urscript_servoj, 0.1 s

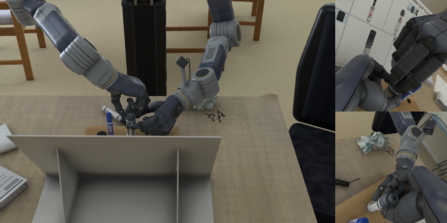R joints 10 75 -81 43 110 -83 -89, 544 -8 995, 0 0 -100, -45 89 0, 20, tips 15 30 124, 24 65 125, 6 65 125, -10 41 64, -21 39 57. L joints 39 20 -57 75 88 -38 2, 544 -6 962, -1 -95 -31, -100 1 1, 10, tips 15 -29 124, 15 -62 126, 7 -45 63, -10 -43 56, -22 -42 51. Torso joints 681. Base. Camera 1465 98 1691, -80 -1 -60, 0 100 -1
servoj([0.1715, 1.3157, -1.4075, 0.7426, 1.9262, -1.4503, -1.5477]) # right
rq_move(202) # right
set_thumb([0.015, 0.030, 0.124]) # right
set_index([0.024, 0.065, 0.125]) # right
set_middle([0.006, 0.065, 0.125]) # right
set_ring([-0.010, 0.041, 0.064]) # right
set_little([-0.021, 0.039, 0.057]) # right
servoj([0.6762, 0.3503, -0.9933, 1.3025, 1.5363, -0.6612, 0.0284]) # left
rq_move(229) # left
set_thumb([0.015, -0.029, 0.124]) # left
set_index([0.015, -0.062, 0.126]) # left
set_middle([0.007, -0.045, 0.063]) # left
set_ring([-0.010, -0.043, 0.056]) # left
set_little([-0.022, -0.042, 0.051]) # left
set_torso([0.681])
set_base([0.000, 0.000, 0.0000])

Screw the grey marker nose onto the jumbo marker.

servoj([0.3545, 1.2763, -1.4540, 1.0533, 1.8119, -1.1635, -1.0646]) # right
rq_move(244) # right
set_thumb([0.017, 0.051, 0.117]) # right
set_index([0.022, 0.055, 0.122]) # right
set_middle([0.005, 0.054, 0.121]) # right
set_ring([-0.010, 0.041, 0.061]) # right
set_little([-0.020, 0.040, 0.054]) # right
servoj([0.6774, 0.3493, -0.9927, 1.3018, 1.5371, -0.6626, 0.0264]) # left
rq_move(255) # left
set_thumb([0.015, -0.038, 0.122]) # left
set_index([0.016, -0.053, 0.123]) # left
set_middle([0.007, -0.045, 0.064]) # left
set_base([0.000, 0.000, 0.0002])
